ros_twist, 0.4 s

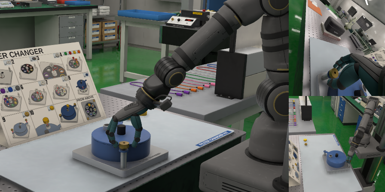R 334 296 102, 0 0 -100, 77 63 0, 34, tips 12 16 104, 20 62 105, 6 63 105. Base. Camera -423 1173 537, 60 -76 -26, -77 -63 4

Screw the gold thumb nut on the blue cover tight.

twist: {linear: {x: 0.001, y: -0.002, z: -0.001}, angular: {x: -0.01, y: 0.00, z: 0.61}}
gripper: {position: 0.034}
thumb: {thumb_x: 0.000, thumb_y: 0.000, thumb_z: 0.000}
index: {index_x: 0.000, index_y: 0.000, index_z: 0.000}
middle: {middle_x: 0.000, middle_y: 0.000, middle_z: 0.000}
cmd_vel: {linear: {x: 0.000, y: 0.000}, angular: {z: 0.000}}
